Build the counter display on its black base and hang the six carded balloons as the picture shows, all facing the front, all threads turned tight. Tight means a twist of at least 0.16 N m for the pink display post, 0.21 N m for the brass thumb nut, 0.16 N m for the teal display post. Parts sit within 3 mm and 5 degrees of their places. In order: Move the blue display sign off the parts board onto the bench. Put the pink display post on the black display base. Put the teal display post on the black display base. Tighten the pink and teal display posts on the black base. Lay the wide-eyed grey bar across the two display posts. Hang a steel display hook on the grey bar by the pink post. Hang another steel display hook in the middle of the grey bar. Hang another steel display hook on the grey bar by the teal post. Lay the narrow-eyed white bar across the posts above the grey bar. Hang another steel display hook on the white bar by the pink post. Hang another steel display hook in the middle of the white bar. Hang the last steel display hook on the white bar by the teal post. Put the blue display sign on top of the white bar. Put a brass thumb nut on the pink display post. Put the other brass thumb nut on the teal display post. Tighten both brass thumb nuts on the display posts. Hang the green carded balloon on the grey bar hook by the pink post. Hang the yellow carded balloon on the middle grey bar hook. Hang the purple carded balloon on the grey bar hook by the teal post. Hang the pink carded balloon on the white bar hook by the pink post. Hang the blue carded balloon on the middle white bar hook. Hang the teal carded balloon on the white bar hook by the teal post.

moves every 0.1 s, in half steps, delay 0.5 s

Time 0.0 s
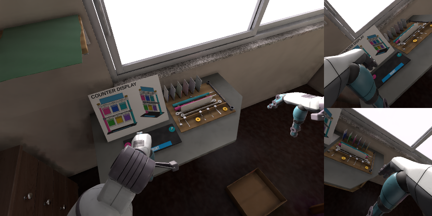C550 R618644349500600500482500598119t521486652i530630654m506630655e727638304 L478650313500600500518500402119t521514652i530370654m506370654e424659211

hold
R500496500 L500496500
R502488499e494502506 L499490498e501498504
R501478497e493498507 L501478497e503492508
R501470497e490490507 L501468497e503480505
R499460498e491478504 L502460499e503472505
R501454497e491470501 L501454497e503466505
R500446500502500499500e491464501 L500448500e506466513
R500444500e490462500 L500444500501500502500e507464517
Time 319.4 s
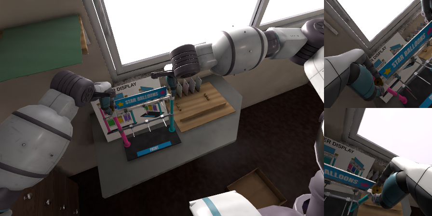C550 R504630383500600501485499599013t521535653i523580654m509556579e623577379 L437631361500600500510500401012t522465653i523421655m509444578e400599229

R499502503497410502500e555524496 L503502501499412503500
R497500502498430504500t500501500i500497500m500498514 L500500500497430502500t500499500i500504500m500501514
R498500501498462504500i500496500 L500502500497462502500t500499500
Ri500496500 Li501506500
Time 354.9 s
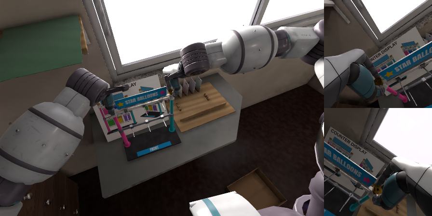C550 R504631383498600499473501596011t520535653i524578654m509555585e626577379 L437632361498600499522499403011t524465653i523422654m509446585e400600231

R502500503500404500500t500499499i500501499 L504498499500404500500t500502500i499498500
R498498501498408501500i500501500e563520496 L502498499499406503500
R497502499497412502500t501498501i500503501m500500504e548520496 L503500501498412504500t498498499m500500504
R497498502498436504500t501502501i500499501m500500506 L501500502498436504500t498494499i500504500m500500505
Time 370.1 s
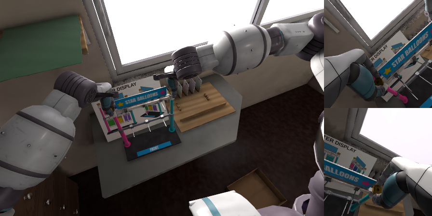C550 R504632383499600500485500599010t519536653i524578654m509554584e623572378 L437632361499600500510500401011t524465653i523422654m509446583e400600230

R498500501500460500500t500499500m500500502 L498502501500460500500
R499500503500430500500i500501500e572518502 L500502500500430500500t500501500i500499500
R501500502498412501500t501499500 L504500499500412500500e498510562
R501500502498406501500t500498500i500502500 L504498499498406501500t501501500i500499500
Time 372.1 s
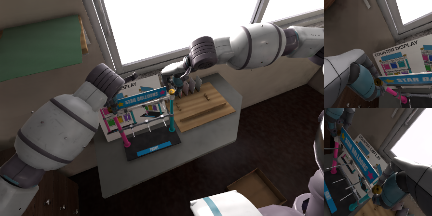C550 R504632383500600499436501577010t520536653i523579655m509553589e636576378 L438632361499600499560500420011t524465653i523422654m509446587e400602238

hold
Rt504511497i501490497 Li501511497m500499498
Rt502506499i501495499 Lt499493499i500505499m500499500
Rt499500500i501500500m500500502 L496500501500498500500t501500500i501500500m500500501
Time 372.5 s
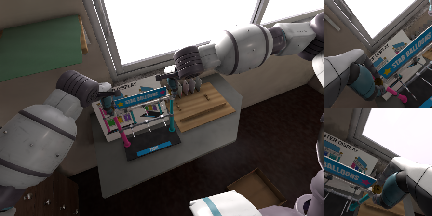C550 R504632383499600500485500599010t519536653i523579655m509554584e623571378 L437632361499600499510500401011t525465653i524422654m509446582e400599229

R497500502500478500500t499500500i500501500 L496500501500476500500t501501500i500499500
R497500502500442500500t499500500e556510501 L497502499499442498500
R499500503500418500500t501500500i499501500 L500502500500418500500t499500500i500499500e496508548
R501500504498408501500t501499500i500501500 L504500499498408501500t500501500i500499500
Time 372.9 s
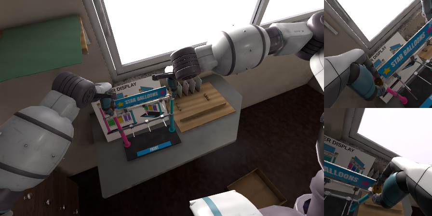C550 R504632383500600500486500599010t520536653i523579655m509554581e623571377 L437632361500600500509500400011t525465653i523422654m509445580e400599229

R499500503498408501500t501497499i500503499e573538501 L504494499499408503500i500498500
R499504503497412502500e559528499 L503500501497414502500t500501500m500500501
R497500502498418504500t502503500i500499500m500501510 L500500500498420504500t496498500i500501500m499500512
R498498501498446504500t502505500 L500500500498446504500t496494500i500504500
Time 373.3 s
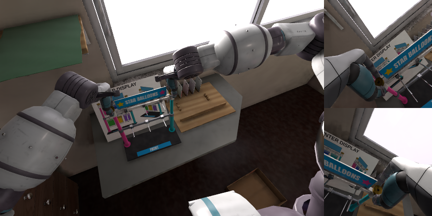C550 R503632383501600501461500592014t519534654i523581655m509554583e631573378 L437632361501600500534500406015t526467653i523419655m509446581e400600233

R500500500498476501500 L502500499497476502500
Rt501499500i500496500 Lt499500499i500502500
R499502498498502501500i500496500 L499500498498502501500t500494498i500505498
R500502500498528501500t500503500i500499500e496502501 L498502501500528500500t501489497i501510497m501500496
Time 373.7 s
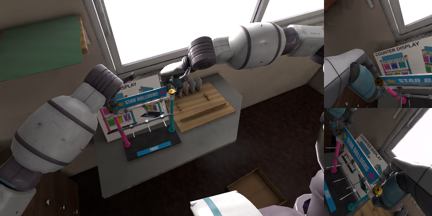C550 R503632383501600501415501552017t519531653i523584654m509554583e642578377 L437632361501600501583500444016t526468654i523418655m509446581e400603250

R502502499500558500500t501509498i501497499m500500498 L498502501500558500500t501484496i502514496
R501498497500580500500i501495498m500499496 L499500498500580500500
R498498497502590499500t502509498i501493498e447458500 L496502498502590499500i502511497m500500496
R496500498502594499500t502509498i501491497m500500496 L494500499502594499500m500500496
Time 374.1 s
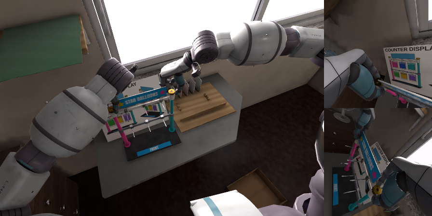C550 R503631383501600501407501536014t521534653i523582655m509555592e643580378 L438632360500600500591500459014t522466654i523419655m508446592e401604255

R497498499503592498500t502510498i501489497m500500496e416456497 L496500501503594498500m500500496
R500498500503584498500t503512497i502488497m500500496 L496502501502584496500m500500496
R500498500503552498500t504513497m500500496 L494500502502552496500
Rm500500496 Lm500500496
